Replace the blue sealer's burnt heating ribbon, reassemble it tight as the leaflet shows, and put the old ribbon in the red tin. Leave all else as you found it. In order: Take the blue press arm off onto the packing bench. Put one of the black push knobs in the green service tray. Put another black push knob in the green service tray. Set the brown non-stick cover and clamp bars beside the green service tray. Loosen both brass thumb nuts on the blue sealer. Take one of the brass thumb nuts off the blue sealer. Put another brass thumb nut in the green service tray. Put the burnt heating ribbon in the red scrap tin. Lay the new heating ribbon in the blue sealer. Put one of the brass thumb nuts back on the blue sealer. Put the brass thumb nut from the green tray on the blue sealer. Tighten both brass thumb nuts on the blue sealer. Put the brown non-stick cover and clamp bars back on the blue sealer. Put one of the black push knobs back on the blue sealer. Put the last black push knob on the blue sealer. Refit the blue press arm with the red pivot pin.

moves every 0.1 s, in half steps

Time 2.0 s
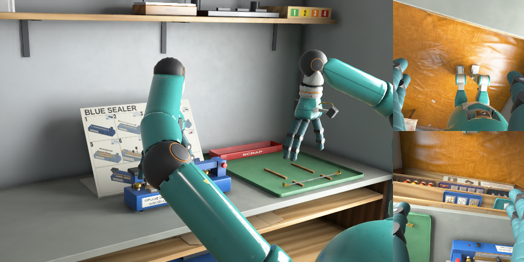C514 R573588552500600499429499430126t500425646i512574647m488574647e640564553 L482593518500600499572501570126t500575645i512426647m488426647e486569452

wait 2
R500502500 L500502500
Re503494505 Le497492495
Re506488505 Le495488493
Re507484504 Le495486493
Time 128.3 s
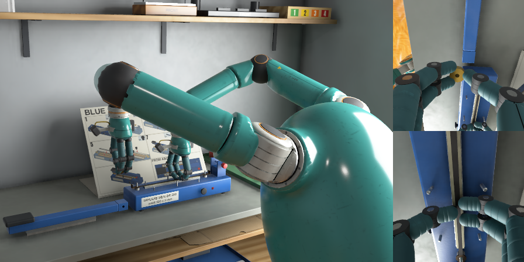C514 R486629599501600499447501585000t500491629i512508630m488508631e550542625 L447606557501600499447501584008t500514645i512489646m488488646e460536484

Ri500494497
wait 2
R500498500
R500492500
R500486500
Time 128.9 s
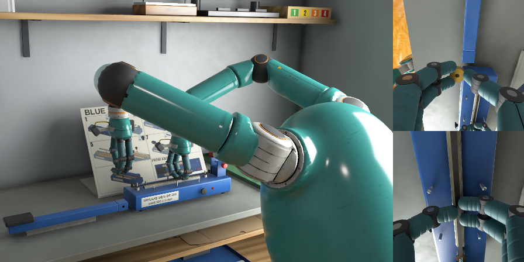C514 R486628599501600499447501585000t500491629i512508631m488508631e550541625 L446606557501600499447501584008t500514645i512489646m488488646e460536484

R500480500
R500476500
R500474500
R500482500
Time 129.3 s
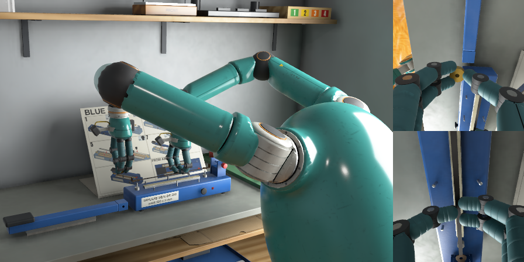C514 R486623599501600499447501585000t500491629i512508631m488508631e551539625 L447606557501600499447501584008t500514645i512489646m488488646e460536484

hold
hold
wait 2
R501478504
R508458512
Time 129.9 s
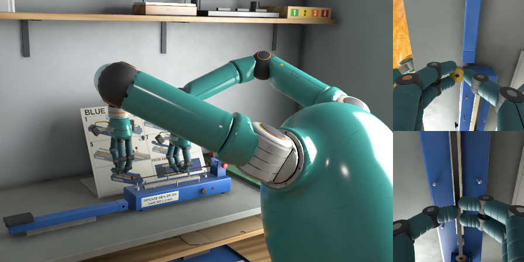C514 R487622600501600499447501585000t500491629i512508631m488508631e552538625 L446606557501600499446501584008t500514645i512489646m488488646e460536484

R524454530e534470518
R544466549503500500500e551470527
R560480567506500500500e564472536
R571496576508500501500
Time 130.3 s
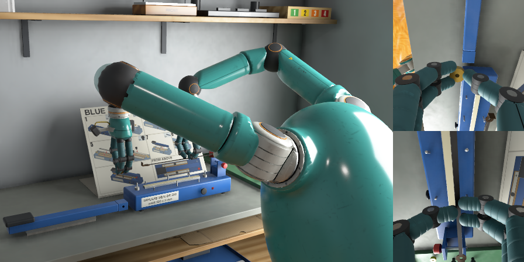C514 R495614610501600501447500585000t500491629i512508631m488508631e562532631 L447607557501600499447502584008t500514645i512489646m488488646e459536484

R572494578508500501500
R575500578508500501500
R573500579508500501500
R572500578507502499500e578494527
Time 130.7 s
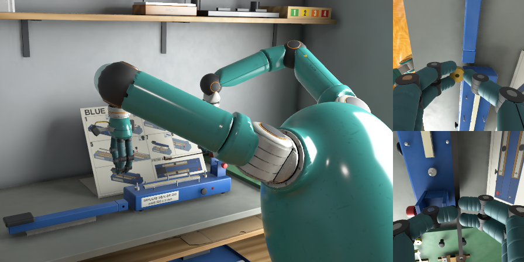C514 R511614627499600507447493585000t500491629i512508631m488508631e580531640 L447606557501600499447501584008t500514645i512489646m488488646e460536484

R573500577507502499500
R573500577510500499500
R573500577510500499500
R573500579508500501500e583510515
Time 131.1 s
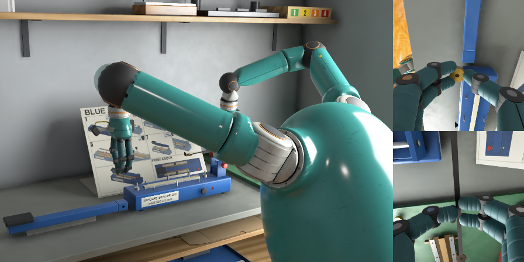C514 R527614644499599514448488585000t500491629i512508631m488508631e598532645 L447606557501600499447501584008t500514645i512489646m488488646e460536484

R573500579508502501500e582512511
R570500579508502501500e576516507
R566502583507500499500e569522506
R560504589508500501500e561522502
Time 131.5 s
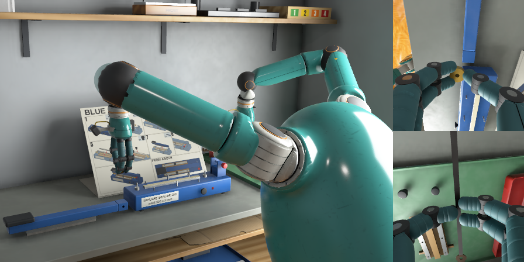C514 R543614662498598519448483584000t500491629i512508631m488508631e615535647 L447606557501600499447501584008t500514645i512489646m488488646e460536484

R553506592510502499500
R545506593511502501500
R538510597511500501500
R531514601511500501500
